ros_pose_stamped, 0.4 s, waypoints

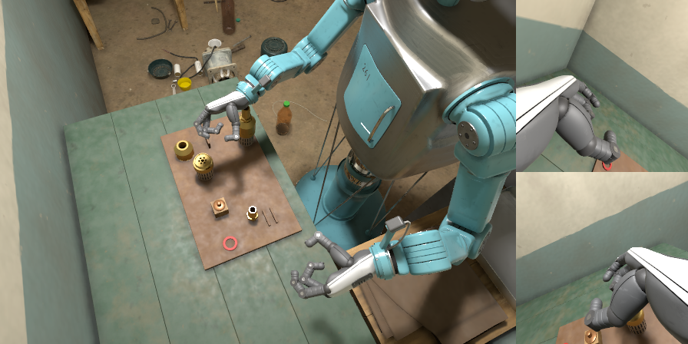R 532 2 994, 34 84 -42, 93 -37 1, 22, tips 16 20 107, 17 71 107, 6 44 74. L 438 337 1052, 65 -69 -33, -69 -71 15, 31, tips 16 -15 109, 16 -78 109, 6 -43 74. Base. Camera 569 457 1664, -15 -45 -88, -96 26 3
right_pose: {position: {x: 0.5325, y: 0.0019, z: 0.9937}, orientation: {x: -0.695, y: -0.478, z: -0.446, w: 0.297}}
right_gripper: {position: 0.0221}
right_thumb: {thumb_x: 0.0164, thumb_y: 0.0205, thumb_z: 0.1065}
right_index: {index_x: 0.0168, index_y: 0.0711, index_z: 0.1074}
right_middle: {middle_x: 0.0062, middle_y: 0.0440, middle_z: 0.0741}
left_pose: {position: {x: 0.4377, y: 0.3366, z: 1.0516}, orientation: {x: 0.771, y: -0.264, z: 0.512, w: 0.272}}
left_gripper: {position: 0.0309}
left_thumb: {thumb_x: 0.0158, thumb_y: -0.0147, thumb_z: 0.1094}
left_index: {index_x: 0.0158, index_y: -0.0780, index_z: 0.1088}
left_middle: {middle_x: 0.0062, middle_y: -0.0431, middle_z: 0.0742}
base: {forward: 0.0000, left: 0.0000, turn_left: 0.000}

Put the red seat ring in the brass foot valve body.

right_pose: {position: {x: 0.5483, y: 0.0546, z: 0.9058}, orientation: {x: -0.734, y: -0.550, z: -0.319, w: 0.240}}
right_gripper: {position: 0.0143}
right_thumb: {thumb_x: 0.0174, thumb_y: 0.0269, thumb_z: 0.1058}
right_index: {index_x: 0.0175, index_y: 0.0652, index_z: 0.1066}
right_middle: {middle_x: 0.0062, middle_y: 0.0430, middle_z: 0.0742}
left_pose: {position: {x: 0.4807, y: 0.2863, z: 0.9614}, orientation: {x: 0.832, y: -0.314, z: 0.411, w: 0.201}}
left_gripper: {position: 0.0318}
left_thumb: {thumb_x: 0.0155, thumb_y: -0.0136, thumb_z: 0.1090}
left_index: {index_x: 0.0154, index_y: -0.0791, index_z: 0.1087}
left_middle: {middle_x: 0.0060, middle_y: -0.0432, middle_z: 0.0747}
base: {forward: 0.0001, left: -0.0001, turn_left: 0.000}
